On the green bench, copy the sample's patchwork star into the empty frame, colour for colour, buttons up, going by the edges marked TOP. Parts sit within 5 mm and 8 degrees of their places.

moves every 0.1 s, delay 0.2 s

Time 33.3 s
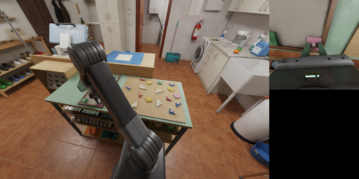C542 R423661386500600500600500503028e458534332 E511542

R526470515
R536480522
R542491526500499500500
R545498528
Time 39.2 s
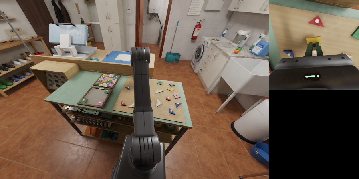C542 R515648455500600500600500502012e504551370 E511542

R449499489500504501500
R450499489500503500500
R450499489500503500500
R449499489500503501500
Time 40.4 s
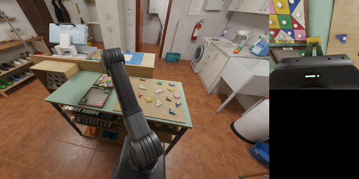C542 R444648441500600500599500486012e467551360 E511542

R450499489500504501500
R450498489500503500500
R450499489500503500500
R450500489501503501500
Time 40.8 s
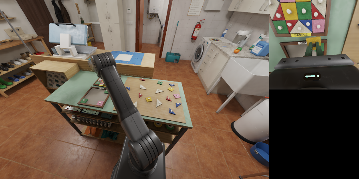C542 R424648437500600500598500481012e459555358 E511542

R451503489501502501500
R454507489500502501500
R468514492
R484518496500500500500
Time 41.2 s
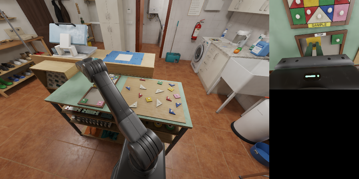C542 R399649432500600500597500477012e445567356 E511542

R495511499
R499503498
hold
hold
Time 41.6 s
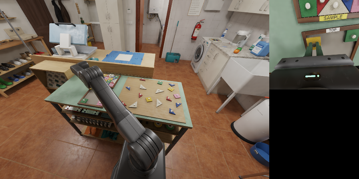C542 R392655431501600500597499476012e442572356 E511542

hold
hold
R501498499
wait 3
R501504500
R501509500
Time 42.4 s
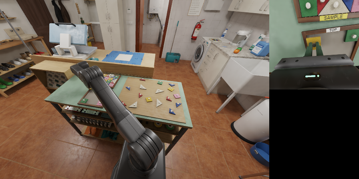C542 R392655431500600500597500476012e442572356 E511542

R501512500
R501511499
R500507500
R499504501
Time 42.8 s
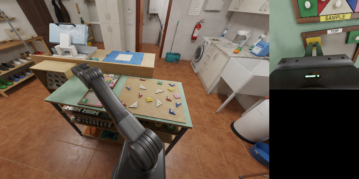C542 R392659431500600500597500476012e441574357 E511542

R500503501
R501502500
hold
hold
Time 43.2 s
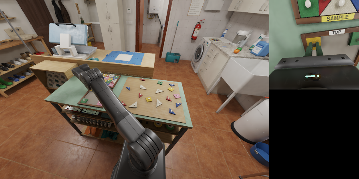C542 R392662432500600500597500476012e441576357 E511542

hold
R501500499500500500516
hold
hold
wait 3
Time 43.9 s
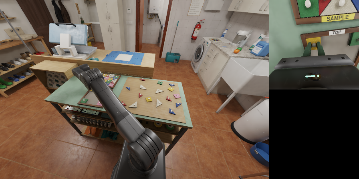C542 R392662432500600500597500476028e441576358 E511542

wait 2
R502486499
R505474497
R516467491
R530469484
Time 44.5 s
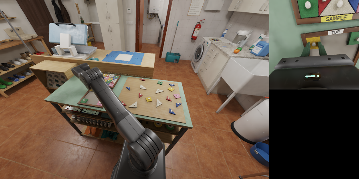C542 R393657431500600500597500476028e442573357 E511542

R541479479
R546491477
R548497476500499500500
R548498475
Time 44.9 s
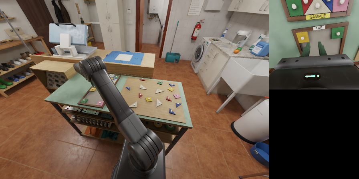C542 R409648424500600500597500476028e452552350 E511542

R549499474
R548499475
R549499476500499500500
R548499475
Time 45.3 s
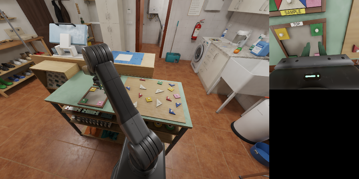C542 R427648414500600500597500477028e461541345 E511542

R549499475
R549499475500499499500
R548499475
R548499475
